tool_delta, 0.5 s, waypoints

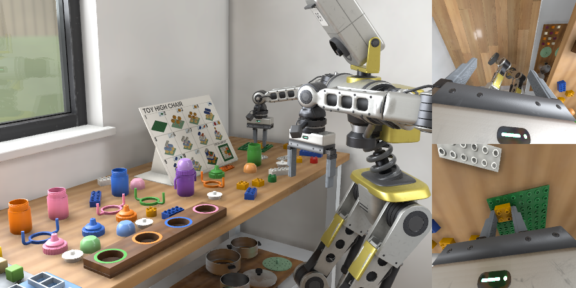R 195 512 2165, 0 100 0, -91 0 42, 31. L 238 373 1202, 0 100 0, -64 0 77, 110. Base. Camera 545, 0 23 97, 100 0 0

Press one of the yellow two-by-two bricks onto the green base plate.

R500500511500500500469 L500500500 B500500500
